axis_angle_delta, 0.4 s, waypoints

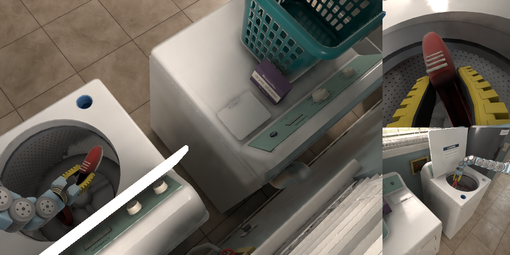R 649 20 923, -19 77 -61, 97 24 0, 34. Base. Camera 1022 -17 2139, -18 32 -93, 72 68 10

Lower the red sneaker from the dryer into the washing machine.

position: -1.2 1.3 -15.3; rotation: -0.72 -0.08 -0.69 19.6; gripper: 2.5
base: 0.0 0.0 0.0
